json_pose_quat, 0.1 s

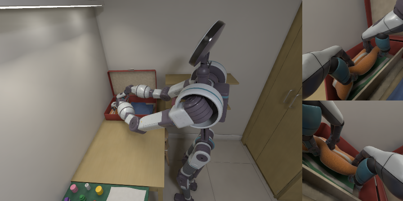R 950 -267 77, 18 -8 -98, 91 38 14, 21, tips 21 36 154, 30 79 155, 6 77 155. L 899 -137 80, 15 -26 -95, -99 -1 -16, 15, tips 23 -39 153, 31 -74 155, 6 -76 153. Base. Camera -62 822 1056, 39 -73 -56, -90 -44 -6
{"right": {"position": [0.950, -0.267, 0.077], "rotation": [0.099, 0.555, 0.826, 0.017], "gripper": 0.021, "thumb": [0.021, 0.036, 0.154], "index": [0.030, 0.079, 0.155], "middle": [0.006, 0.077, 0.155]}, "left": {"position": [0.899, -0.137, 0.080], "rotation": [0.038, 0.695, -0.702, 0.148], "gripper": 0.015, "thumb": [0.023, -0.039, 0.153], "index": [0.031, -0.074, 0.155], "middle": [0.006, -0.076, 0.153]}, "base": [0.000, 0.000, 0.000]}

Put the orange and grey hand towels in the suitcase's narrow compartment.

{"right": {"position": [0.950, -0.267, 0.075], "gripper": 0.037, "thumb": [0.023, 0.027, 0.152], "index": [0.029, 0.090, 0.152], "middle": [0.006, 0.087, 0.155]}, "left": {"position": [0.899, -0.137, 0.077], "rotation": [0.038, 0.695, -0.703, 0.147], "gripper": 0.047, "thumb": [0.021, -0.022, 0.153], "index": [0.030, -0.093, 0.154], "middle": [0.006, -0.095, 0.154]}}
